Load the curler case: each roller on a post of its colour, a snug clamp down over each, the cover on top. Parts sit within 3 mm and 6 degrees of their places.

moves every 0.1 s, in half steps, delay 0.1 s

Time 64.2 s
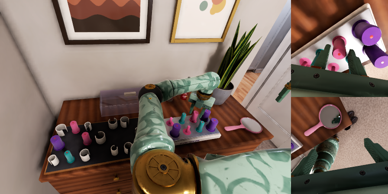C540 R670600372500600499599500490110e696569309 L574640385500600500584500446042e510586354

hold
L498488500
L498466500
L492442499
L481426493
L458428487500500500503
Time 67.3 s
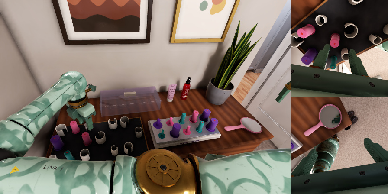C540 R670600372500600500599500490110e696568309 L442629349500600500584500446045e433573277

L494534497500500500500
L500514500
hold
hold
hold
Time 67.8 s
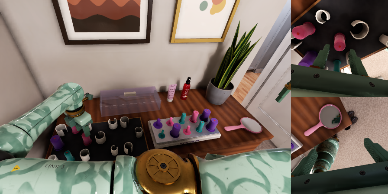C540 R670600372500600500599500490110e696568309 L439637348500600500584500446045e433573277

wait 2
L502498498
L504498499
hold
L500500500
hold
L500502500
L500508500
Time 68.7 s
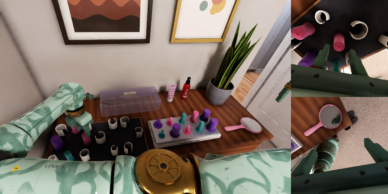C540 R670600372500600500599500490110e696568309 L439637348500600500584500446045e433573277

L500518500
L500528500
L500532500
L498528498
L498520498
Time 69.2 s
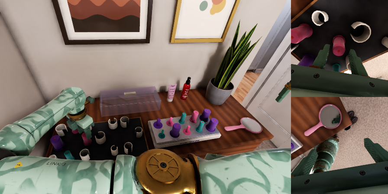C540 R670600372500600500599500490110e696568309 L439643348500600500584500446045e433573278

hold
hold
L500500500500500500460
L500500500500500500460
L500500498500500500469
